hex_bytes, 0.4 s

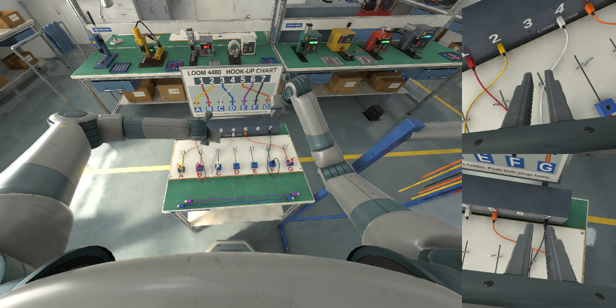R 231 532 633, -3 87 50, 100 0 6, 19. L -90 643 549, 16 84 52, 97 -3 -25, 19. Base. Head 0 54. Camera 1594, 0 82 58, 100 0 0

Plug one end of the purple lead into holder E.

800800800800800800DA36DFCE57595F4873A9DDA5800800800800800
